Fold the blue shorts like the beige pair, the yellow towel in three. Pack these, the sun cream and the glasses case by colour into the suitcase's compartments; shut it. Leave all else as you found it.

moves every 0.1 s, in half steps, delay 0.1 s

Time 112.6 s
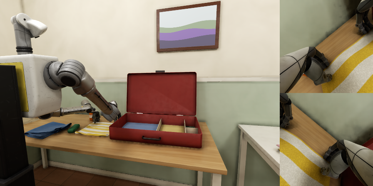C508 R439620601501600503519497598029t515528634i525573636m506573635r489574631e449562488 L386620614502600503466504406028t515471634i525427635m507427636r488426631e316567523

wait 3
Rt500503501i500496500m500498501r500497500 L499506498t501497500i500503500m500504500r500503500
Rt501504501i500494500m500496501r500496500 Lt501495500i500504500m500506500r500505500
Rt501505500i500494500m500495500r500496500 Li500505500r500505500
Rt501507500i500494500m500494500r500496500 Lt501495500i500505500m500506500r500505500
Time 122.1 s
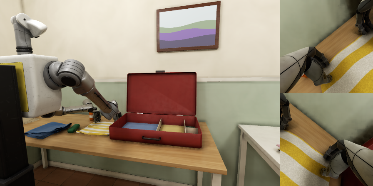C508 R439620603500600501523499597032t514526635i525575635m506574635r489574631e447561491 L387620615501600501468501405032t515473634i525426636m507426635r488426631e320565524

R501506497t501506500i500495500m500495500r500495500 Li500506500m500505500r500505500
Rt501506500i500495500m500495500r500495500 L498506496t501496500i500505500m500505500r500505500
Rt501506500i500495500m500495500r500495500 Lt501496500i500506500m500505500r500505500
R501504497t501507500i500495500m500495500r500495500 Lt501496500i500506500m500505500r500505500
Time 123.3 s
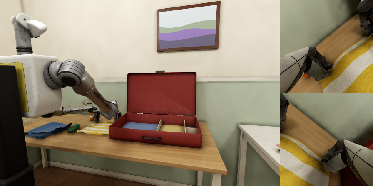C508 R439620603500600500523500597000t517540635i525556636m506557636r489556632e447560491 L387620615500600501468501405000t517460634i525444636m507443636r488444632e320565524

R501506497t502519494i497489496m500494497 Lt500498499i499502499m500501499
Rt504533486i495482492m499490494 Lt502483494i497509496m499505497
R500506496t506544478i493477489m499487493 Lt504468486i495516492m499509495
Rt506542478 Lt506459479i494521489m499512494
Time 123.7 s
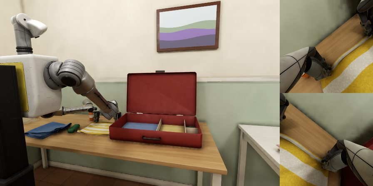C508 R439620603500600500523500597000t517542635i524554636m506555636r489552632e447560491 L387620615500600501468501405000t517460635i525448635m507446635r488449632e320565524

Rt506541478 Lt505459480
Rt505539479 Lt505460480
R501506497t505539479 Lt505461480
Rt505539479 Lt505461480
Rt505538479 Lt505461480
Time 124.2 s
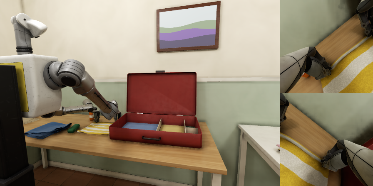C508 R439620603500600501523500597000t518545635i526554636m505553635r489552632e447560491 L388620615500600501468501405000t517457635i525447635m509446635r488449632e320565524

R501508497t505538479 Lt505461480
Rt505538479 L499508498t505462480
Rt505538480 Lt505462480
R501506497t505538480 Lt505462480
Rt505538480 Lt505462480
Rt505538480 Lt505462480
R501508497t505538480 Lt505462480
Rt505538480 L497506499t505462480
Rt505538480 Lt505462480
R501506497t505538480 Lt505462480
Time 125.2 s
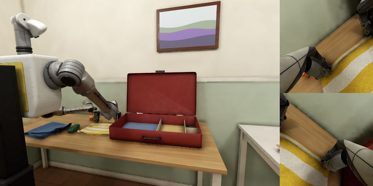C508 R439620603500600501523499597000t518545635i526554636m505553635r489552632e447560491 L388620615500600501468501405000t517457635i525447635m509446635r488449632e321565524

Rt505538480 Lt505462480
Rt505538480 Lt505462480
Rt505538480 Lt505462480
Rt505538480 Lt505462480
Rt505538480 Lt505462480
R500502496t505538480 L498504496t505462480
R501494493t505538480 L497496495t505462480
R501484493t505538480 L496488493t505462480
R499474489t505538480 L497480490t505462480
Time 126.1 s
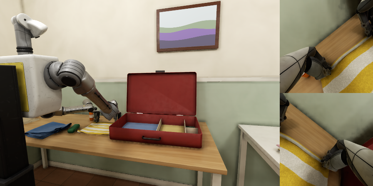C508 R439619603500600500523500597000t518545635i526554636m505553635r489552632e447561491 L387619614500600500468501405000t517457635i525447635m509446635r488449632e320565524

R498466487t505538480 L498472487500502500500t505462480
R497464486t505538480 L498470487t505462480
R496466484t505538480 L496470488t505462480
R496466482497500499500t505538479 L496470487t505462480
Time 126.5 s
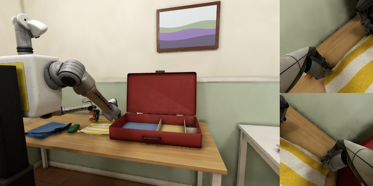C508 R439614601500600501523499597000t518545635i527554636m505553635r489552632e450561489 L387615613500600501468501405000t517457635i525447635m509446635r488449632e318566524

R496466479t505538479 L496470482498502501500t505462480
R496466478t505538479 L496472478t505462480
R495468471t505538479 L495472476t505462480
R493468468t505538479 L495472471t505462480
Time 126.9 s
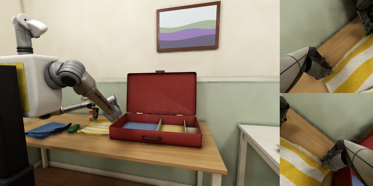C508 R438606597500600500523500597000t518545635i527554636m505553635r489552632e453562486 L386609609500600500467500406000t517457635i525447635m509446635r488449632e315567523

R492468462t505538479 L492470466t505462480
R489466456t505538479 L490472462500502500500t505462480
R489466452t505538479 L490472458t505462480
R489470447t505538479e519510475 L490474453t505462480
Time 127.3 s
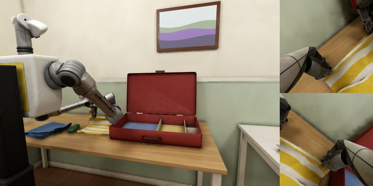C508 R437601590500600500523500597000t518545635i527554636m505553635r489552632e456565481 L385604603500600500466500406000t517457635i525447635m509446635r488449632e311569521

R488474445t505538479e518510473 L489478452t505462480
R487480444t505538479e513512473 L489480452t505462480
R488486445t505538479 L490488453498502501500t505462480
R487494448t505538480 L490494453t505462480
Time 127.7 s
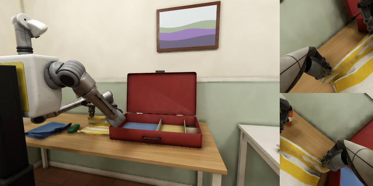C508 R434595578501600500523500597000t518546635i527554636m505553635r489552632e460568475 L383599593501600501466501406000t517457635i525447635m509446635r488449632e307573516

R487504451t505538480 L488502454t505462480e482514482
R487512448t505538479 L487510453t505462480e480516479
R487520448t505538479 L490516453500502500500t505462480
R488528450t505538479 L490522453t505462480
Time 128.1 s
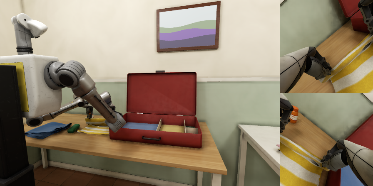C508 R431596568500600500523500597000t518546635i527554636m505553635r489552632e461572467 L380600583500600500465500406000t517457635i525447635m509446635r488449632e303577512

R490530453t505538479 L491524455t505462480
R490532458t505538479 L491526460498502501500t505462480
R492532462t505538479 L494526465t505462480
R492532466t505538479 L492526470t505462480
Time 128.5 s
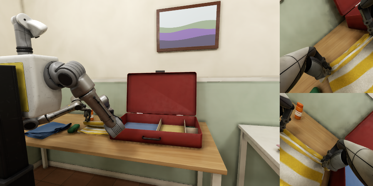C508 R430602560500600500523500597000t518546635i527554636m505553635r489552632e461577459 L379604576500600500464500407000t517457635i525447635m509446635r488449632e300581505

R492530470t505538479 L494526474t505462480
R492530475t505538479 L493526477t505462480
R494530479t505538479 L494526479t505462480
R496530482t505538479 L496524482t505462480
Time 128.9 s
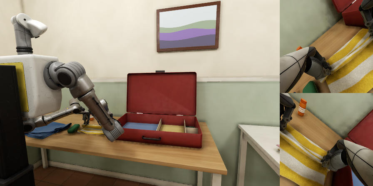C508 R428609553500600499523500597000t518546635i527554636m505553635r489552632e460580452 L377611570500600500464500407000t517457635i525447635m509446635r488449632e297583500

R496528484t505538479e501504484 L496524484t505462480
R497526486t505538479e502504486 L496524487t505462480
R496524488t505538479e500504487 L496522488t505462480
R496522488t505538479 L497520490t505462480
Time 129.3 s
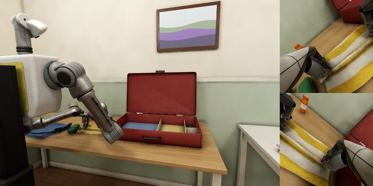C508 R427615550500600499523500597000t518546635i527554636m505553635r489552632e459581448 L377616567500600500464500407000t517457635i525447635m509446635r488449632e296585496

R498516492t505538479 L499512494t505462480
Rt505538479 L498506496t505462480
Rt505538479 Lt505462480
Rt505538479 Lt505462480
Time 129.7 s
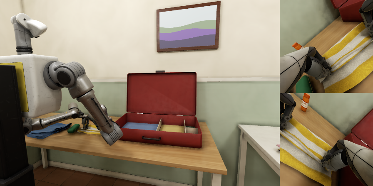C508 R427618549500600499523501597000t518546635i527554636m505553635r489552632e459582446 L376618566500600500464500407000t517457635i525447635m509446635r488449632e295586494

Rt505538479 Lt505462480
Rt505538479 Lt505462480
Rt505538479 Lt505462480
R498500501t505538479 Lt505462480
Rt505538479 Lt505462480
Rt505538480 Lt505462480
R499498498t505538480 Lt505462480
Rt505538479 Lt505462480
Rt505537480 Lt505462480i494521489r500499500
R498498496t503525488i495487494m501497497r500506501 L499498498t503474488i496512495m498504497r500493501
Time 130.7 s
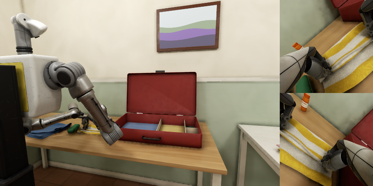C508 R427618549500600499523501597000t518546635i527554636m505553635r489552632e459582446 L376618566500600500464500407000t517457635i525447635m509446635r488449632e295586494

Rt499500497i498506499m501513500r500515501 L498496496t499499497i500490501m499490500r500486501
R500496496t497481500i499520500m501520500r500518500 L500496496t497517500i501480500m499480501r500478500
R499496494t496477500i500519499m500518500r500520500 L499496494t497520500i500479500m499484500r500484499
R499496494t497479501i499516499m500513500r500512499 L499496494t497518501i500484499m499486500
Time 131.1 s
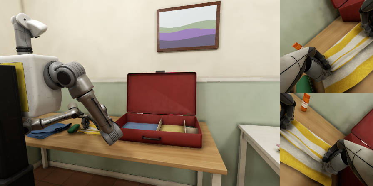C508 R427618549500600499523501597015t516537634i525567636m507569635r489568632e459582446 L376618566500600500464500407015t516464634i525433636m508432636r488431632e295586494

R497496495t499492500i499506499m500506500 L497496495t499507500i499494499r500494500
R497496495t500499500i500501500 L497496495t500501500m500496500r500496500
R497496495r500501500 L497496495
R497496495 L499496494
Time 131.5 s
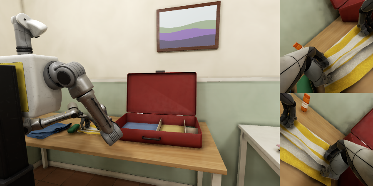C508 R427618548500600499523501597037t514524634i525577635m507577635r488577631e459582446 L376617565500600500464500407036t514476634i524423635m507423635r488423631e295586493

R499496494
Rm500499500
R499498498
L499498498
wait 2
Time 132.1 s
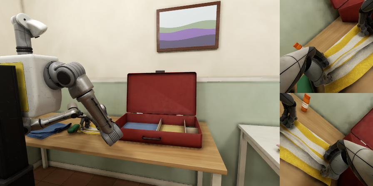C508 R426617548500600499523501597036t514524634i525577635m507576635r488577631e459583445 L376617564500600500464500407036t514475634i524423635m507423635r488423631e295586493

R498498501495500503500 L499496498495500503500
R498498505485500505500 L504496498486500507500
R498496510478500504500 L507496501479500508500
R496496511476500505500 L508496503478500509500e526482543
